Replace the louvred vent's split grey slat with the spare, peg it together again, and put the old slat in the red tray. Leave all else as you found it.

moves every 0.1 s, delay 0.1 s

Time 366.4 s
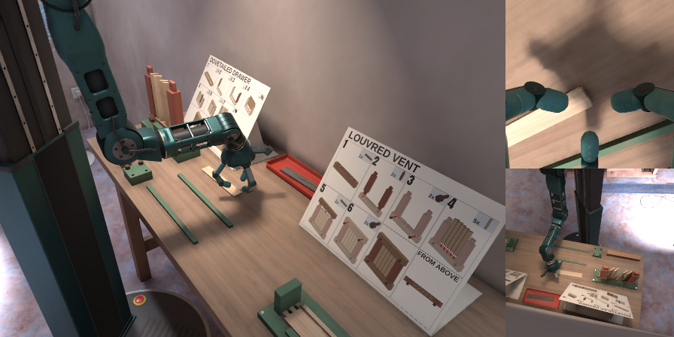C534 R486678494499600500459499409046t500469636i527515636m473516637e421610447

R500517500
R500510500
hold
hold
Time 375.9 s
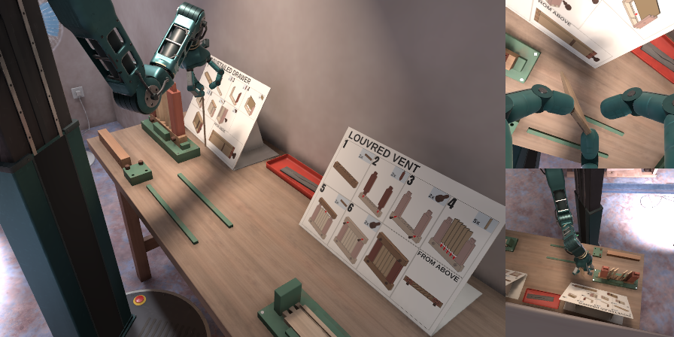C534 R461618539527596504560486421032t500474637i518510634m477514637e428591472

R500496541496483499500m506498498
R497496546495482499500m506498498
R490494547495481499500m506498497
R482491545496481499500m506498497
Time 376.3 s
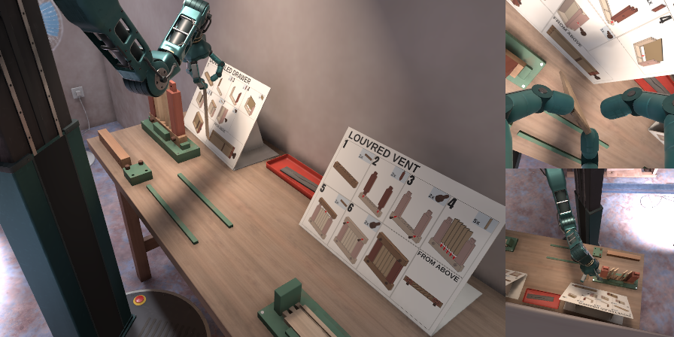C534 R461617556528596504577480439032t500474637i518510634m477514637e433581490

R477482542497482499500m506498497
R476472538497484499500m506498497
R478462533499486499500m506498497
R481457530500488500500m506498497
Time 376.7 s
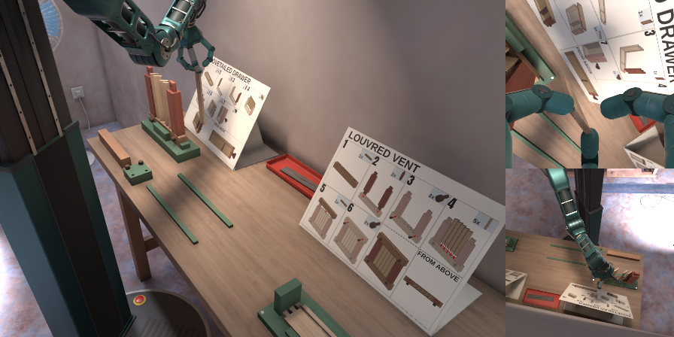C534 R453610572528596505588476459032t500474637i518510634m477514637e432571502

R482454527500489500500m506498497
R482453526500490500500m506498497
R479454524500492501500m506498497
R476455523499493502500m506499497
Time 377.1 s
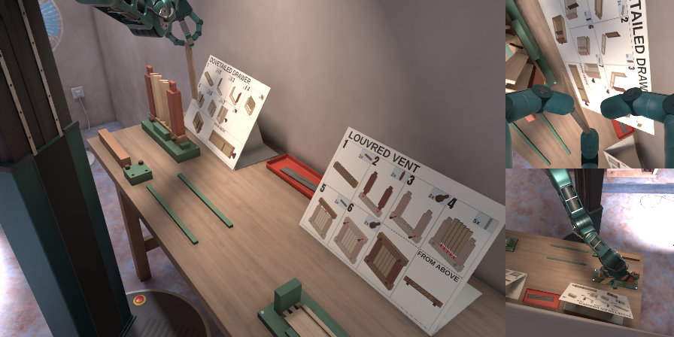C534 R445591584528596509593475474032t500474637i518510634m477514637e430556514

R471456521498493502500m506499497
R467458518497492502500m506499497
R461462513497491504500m506499498
R457469508496490505500m506499498
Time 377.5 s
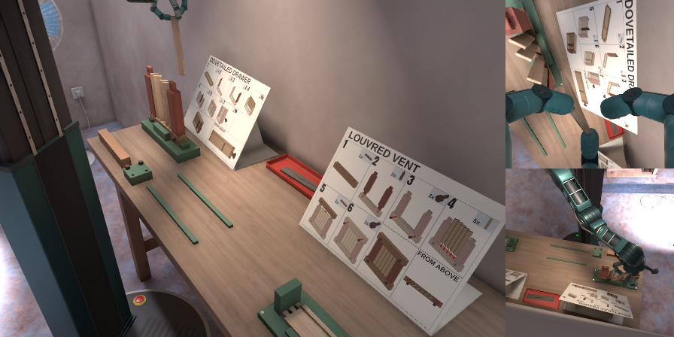C534 R433573593524597509596477485032t500474637i518510634m477514637e426536524

R453486501495489507500m506499498
R452504495495488508500m506498497
R459525491497488508500m506498497
R468539490499488507500m506499497
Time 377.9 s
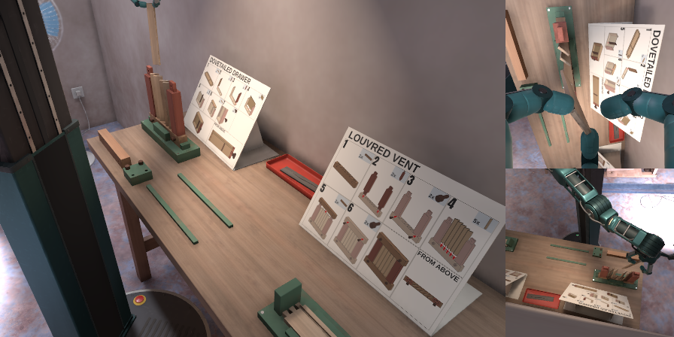C534 R414567594514599506599486502032t500474637i518510634m477514637e419524527

R478550491501489506500m506499497
R485553492503490505500m506499498
R492555493506491503500m506499498
R496555494508491501500m506499498
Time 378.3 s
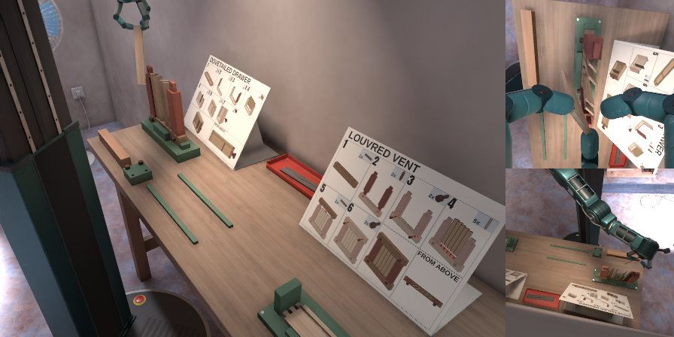C534 R403586591505600508598494518032t500474637i518510634m477514637e415539524

R500552495509491500500m506499497
R503547496510492499500m506499497
R505540497510493498500m506499497
R505532497508494497500m506499498
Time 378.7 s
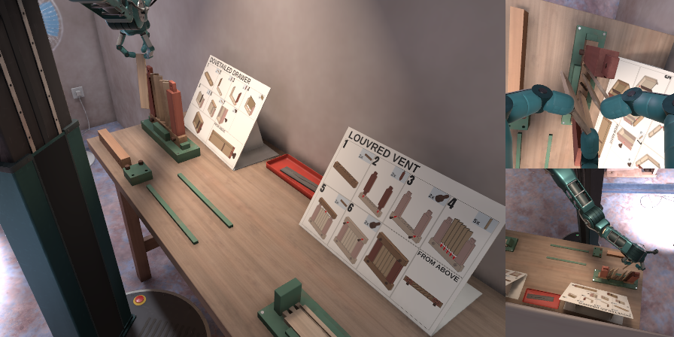C534 R402608589503598521595491529032t500474637i518510634m477514637e415556516

R504518499505497498500m506499498
R501507500502499499500m506499498
R500501500m506499497
Rm506499497
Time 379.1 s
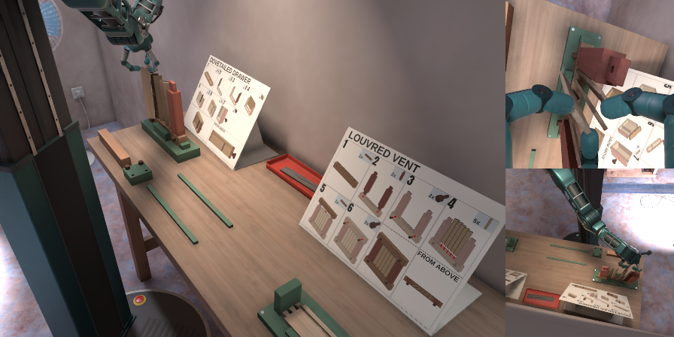C534 R404616589504596529593486534032t500474637i518510634m476514637e415563512

R501499499m506499497
R507500497m506499498
R514502495499500499500m506499498
R518503495m506499498
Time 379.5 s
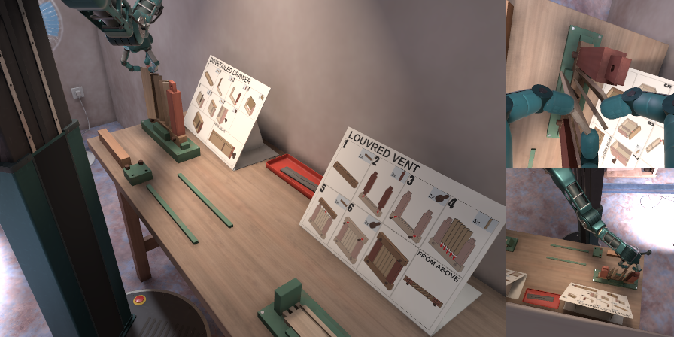C534 R405617588504596529593486534032t500474637i518510634m477514637e416563511

R520503495m506499497
R520503496m506499497
R518502496m506499497
R515502497m506499498
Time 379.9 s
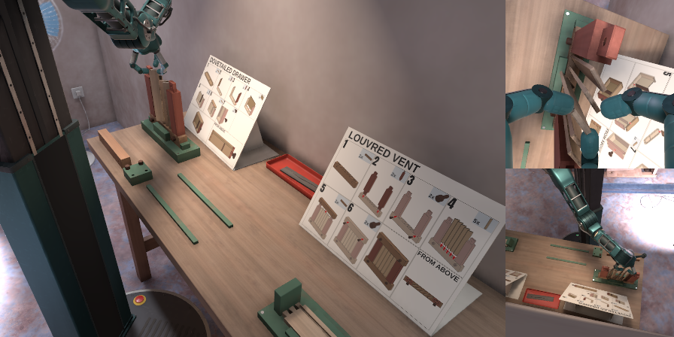C534 R413618586505596529593485534032t500474637i518510634m477514637e419564510

R511502497m506499498
R506501498m506499498
Rt500503498m506499497
Rm506499497
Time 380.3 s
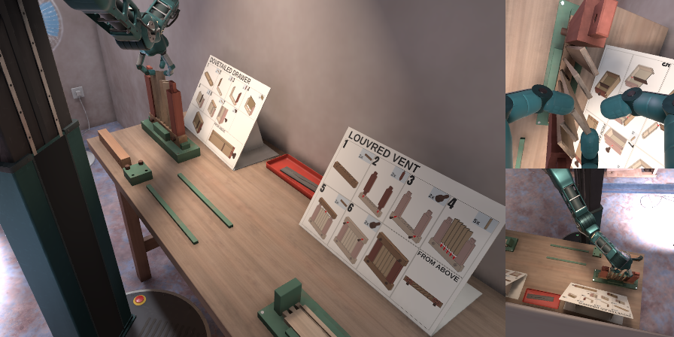C534 R418619585505596528593485534032t500474637i518510634m476514637e422565509

Rm506499497
R500500500m506499498
R501501501500501500500m506499498
R501503501m506499498
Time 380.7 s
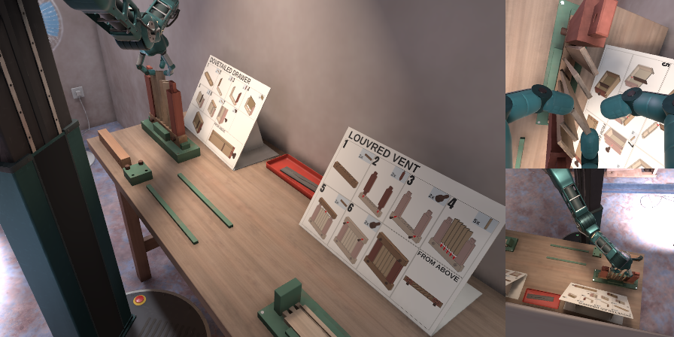C534 R418619585505596528593485534032t500474637i518510634m477513637e422565509

R500504501500501500500m506499497
R500504500m506499497
R500504500m506499497
R500504499m506499498
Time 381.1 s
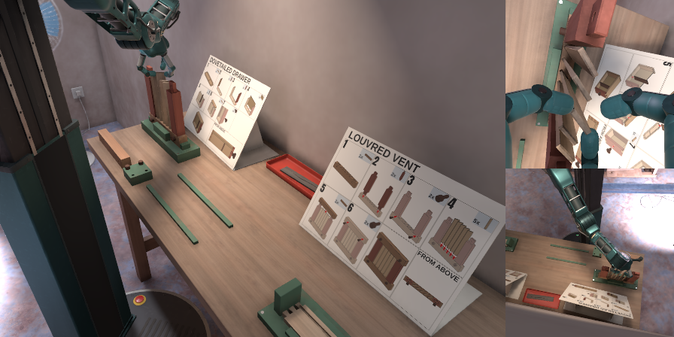C534 R418620586505596528593485533032t500474637i518510634m477513637e422565510

R500505499m506499498
R500507499m506499498
R500507500m506499498
R500506500m506499498
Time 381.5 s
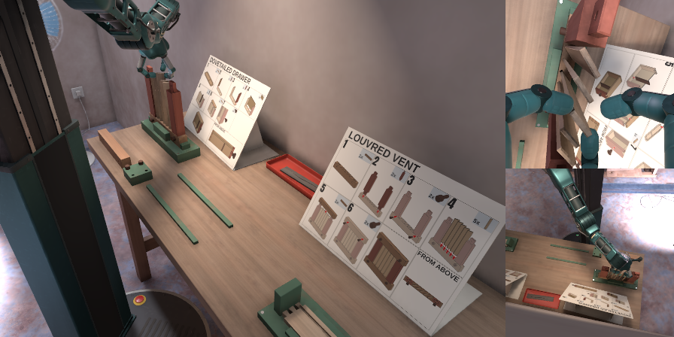C534 R418621585505596528593485533032t500474636i518510634m477513636e422565510

R500505500m506499498
Rm506499498
Rm506499498
Rm506499498
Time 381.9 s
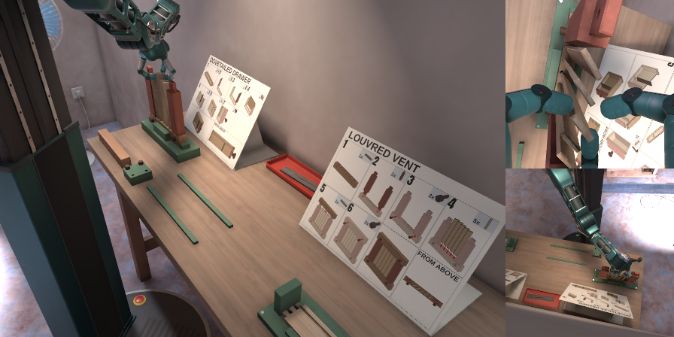C534 R418623586505596528593485533032t500474636i518510634m477513636e422565510

Rt500503499m504499499
Rt500501500m502500500
R500499500t500499500m499500500
R500494500t500498500i501501500m499501500
R500488500t500497500i502501500m498501500
R500483500t500497500i503502500m498501500
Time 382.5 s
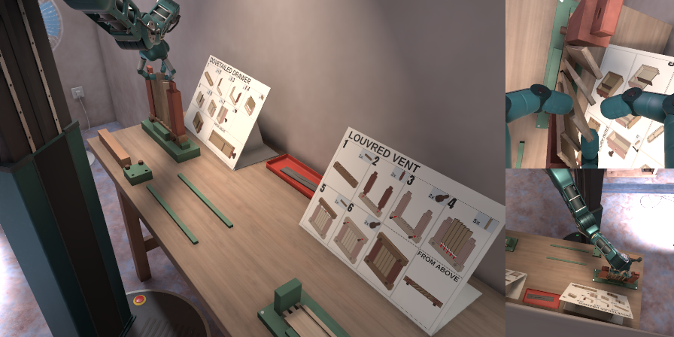C534 R418622585505596528593485533034t500473637i518510634m476514637e422565509

R500481500t500497500i505503501m497502500
R500487500i506503501m499501500
Rt500499500
R500500500i503502502
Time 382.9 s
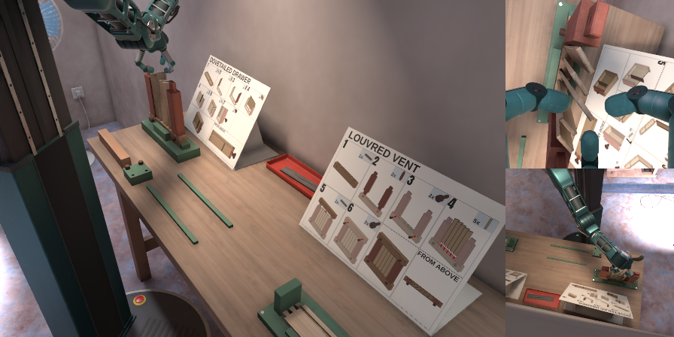C534 R418616585505596529593485533041t500469637i522513635m474515637e422565510

Ri502501501
R500500501t500501500
R502501506
R503501511499500500500
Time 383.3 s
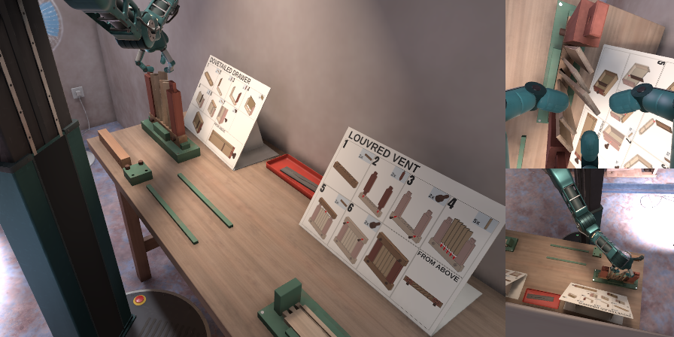C534 R418616586505596528593485533044t500469637i526515636m474515637e422564510

R503503513498500500500
R502507510
R501509505
R501508500
